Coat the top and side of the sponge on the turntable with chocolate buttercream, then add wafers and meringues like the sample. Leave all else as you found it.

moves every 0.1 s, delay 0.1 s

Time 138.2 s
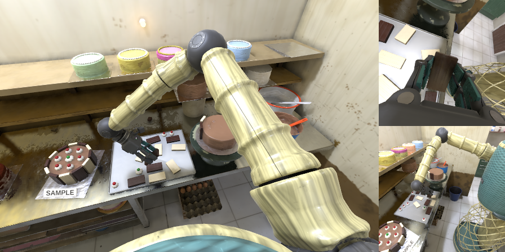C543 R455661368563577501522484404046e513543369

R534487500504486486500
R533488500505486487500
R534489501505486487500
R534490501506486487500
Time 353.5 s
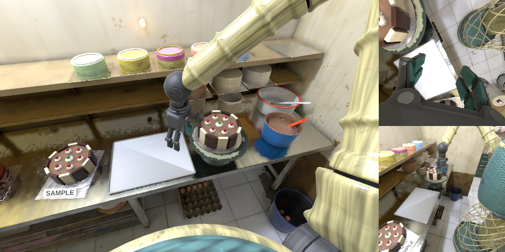C543 R490620357497600502452501412080e582486337

hold
hold
hold
hold
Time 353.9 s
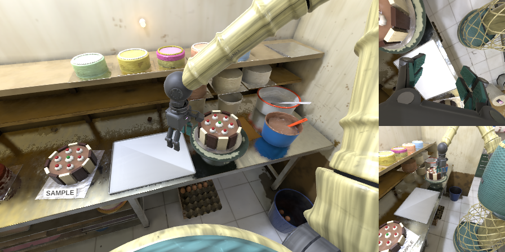C543 R490620357497600502452500412080e582486337

hold
hold
hold
hold
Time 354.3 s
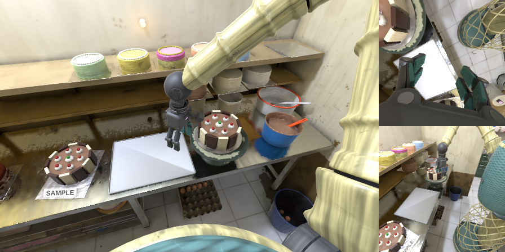C543 R490620357497600502452500412080e582486337

hold
hold
hold
hold
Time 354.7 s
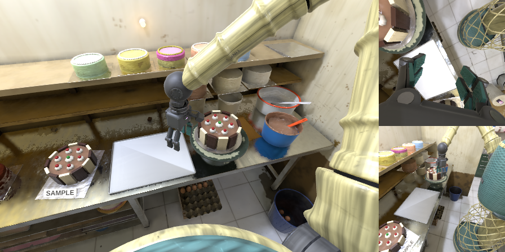C543 R490620357497600502452500412080e582486337

done
